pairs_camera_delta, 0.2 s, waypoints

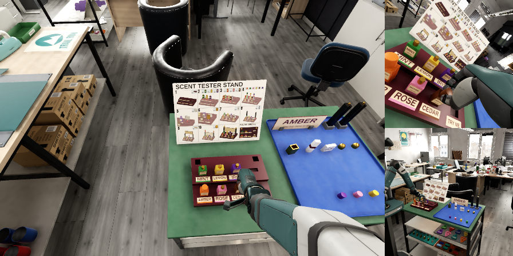R 185 221 693, 2 54 84, 13 -84 53, 11, tips 14 34 123, 21 60 125, 3 61 125. Base. Head 87 53. Camera 776, 0 -61 -80

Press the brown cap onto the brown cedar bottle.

position x=+0 y=+0 z=+0 rotation rx=-0.5 ry=+0.0 rz=+0.0 grip=+4 thumb thumb_x=+0 thumb_y=-3 thumb_z=+0 index index_x=-1 index_y=+3 index_z=+0 middle middle_x=+0 middle_y=+3 middle_z=+0 | base forward=+0 left=+0 turn_left=+0.0
